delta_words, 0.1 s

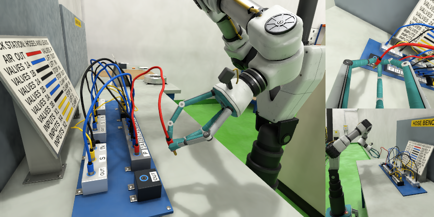R 33 214 361, -75 65 -11, -15 -1 99, 6, tips 0 -17 198, 5 4 196, -5 3 196. Base. Camera 354, 2 35 94, 100 -6 0

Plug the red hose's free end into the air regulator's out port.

R left 49 down 33 near 16 tipnear 2 tipleft 9 open 15t500531486i491478491m508480493 B500500500
